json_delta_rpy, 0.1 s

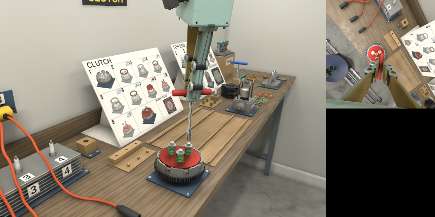R 747 -175 1063, 11 -10 -99, 71 -69 15, 14. Camera 482 373 1250, 50 -79 -36, -84 -54 2

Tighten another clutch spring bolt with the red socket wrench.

{"arm": {"position": {"x": -0.1, "y": 0.6, "z": 0.1}, "rotation": {"roll": 0.0, "pitch": 0.1, "yaw": 5.3}, "grip": 0.00}}
